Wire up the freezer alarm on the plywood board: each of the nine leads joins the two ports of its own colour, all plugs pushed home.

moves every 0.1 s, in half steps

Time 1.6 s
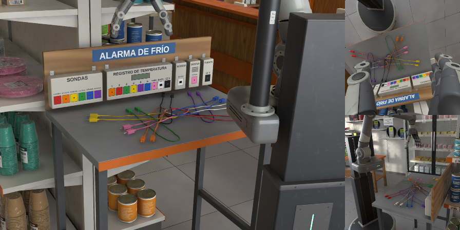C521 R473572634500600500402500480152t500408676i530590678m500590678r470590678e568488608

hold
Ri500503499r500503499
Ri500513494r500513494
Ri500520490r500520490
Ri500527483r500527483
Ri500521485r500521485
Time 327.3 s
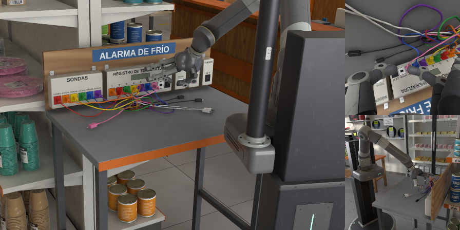C521 R505644720460584537410470470022t500476658i530625656m500521660r470624657e595527646

R568500455497542483500
R580500448497550479500
R591498441496556477500
R596498438492558479500
R597502440489560478500
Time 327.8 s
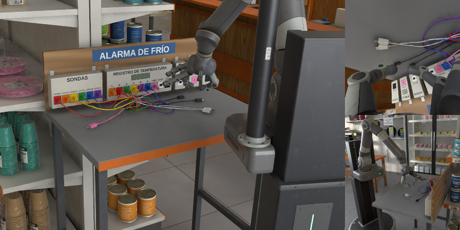C521 R529643706494589545403485517022t500476658i530625657m500521660r470625657e580513622

R595504441487560478500
R594504439485558479500
R596504438484558481500
R594510439481558483500
R588518441480554486500
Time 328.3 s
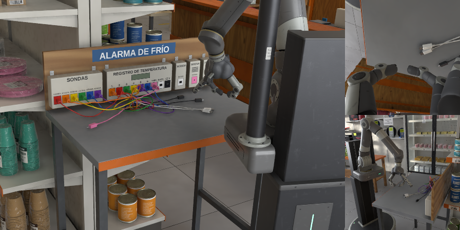C521 R557644689530592525426506567022t500476658i530625657m500521660r470625657e580511617

R577528450482548490500
R554542466486532492500
R529550483491518493500
R509548492496508498500
R500540496
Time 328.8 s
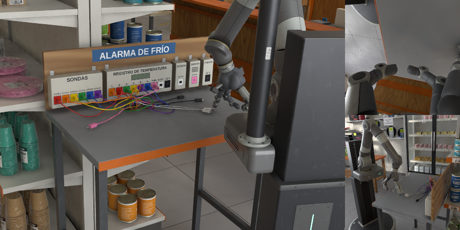C521 R569655681540591507447517583022t500476658i530625657m500521660r470625657e579515626

R499528498e499514526
R490516499
R478506494
R466502490i500499501
R460500487i500499500
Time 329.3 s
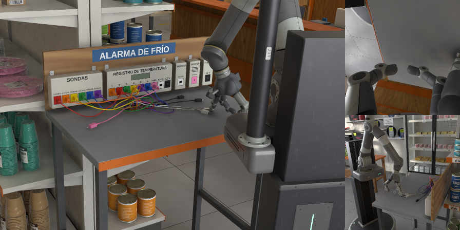C521 R565660679540591507447517583022t500476658i530625657m500521660r470625657e577518630

R458498483
R461498477i500501499
R467494476i500503498
R478482483
R488468491500502500500i500503497
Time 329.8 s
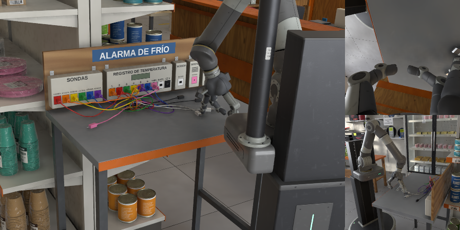C521 R555658674540591507447517583022t500476658i530623659m500521660r470625657e573517628

R491452501500508500500
R486450511502522499500i500501499
R471460526506544499500
R461476537508562498500
R457486544509570495500
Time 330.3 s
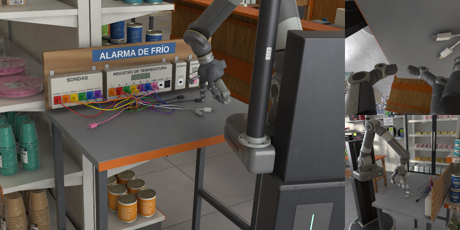C521 R549646678541591498476513596022t500476658i530625657m500521660r470625657e572517628

R454492544510574494500
R454496544509574492500
R454500544509574492500
R452502545507574491500
R453502542506574490500e473556556
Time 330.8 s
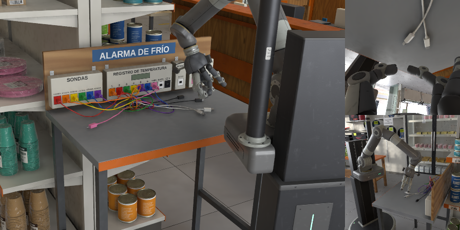C521 R536645690539589475548504588022t500476658i530625657m500521660r470625657e562530643

R454502544503572489500
R460502538502564492500
R470502527501548495500
R482500517500530496500
R493498509501514497500
